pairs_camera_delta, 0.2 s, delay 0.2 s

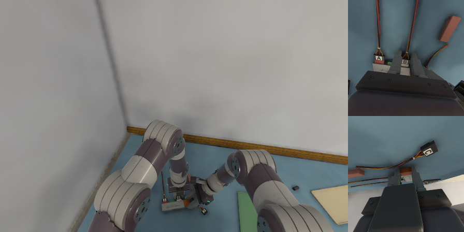R 72 400 777, -59 69 42, 17 62 -77, 31. L 20 381 809, 0 78 63, 99 -10 12, 25. Base. Camera 819, 0 -78 -63

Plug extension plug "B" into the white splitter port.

R: position x=-1 y=+0 z=+0 rotation rx=-0.1 ry=+0.0 rz=+0.0 grip=+10 | L: position x=+0 y=+1 z=+0 rotation rx=+0.4 ry=+0.0 rz=+0.1 grip=+10 | base forward=+0 left=+0 turn_left=+0.0
